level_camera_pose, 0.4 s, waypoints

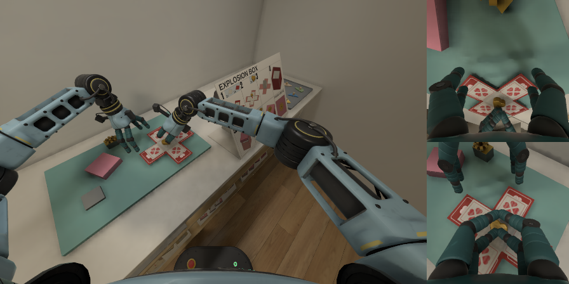R -199 417 396, -63 77 11, 18 0 98, 0, tips 19 -2 130, 19 7 131, -19 5 130, -19 -5 130. L -304 423 394, 20 98 -1, 2 0 100, 110, tips 18 63 131, 19 -63 131, -19 -63 131, -19 63 131. Base. Camera 1281, 0 75 66, 100 0 0
R450604349437577511518500598000t500500500i500500500m500500500r500500500 L424606349520598499502500600110t500500500i500500500m500500500r500500500 B500500500

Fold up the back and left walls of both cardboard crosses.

R450605349437577511518500598000t500525483i500462469m500464471r500536471 L426608348534594501498500600111t500501500m500499500
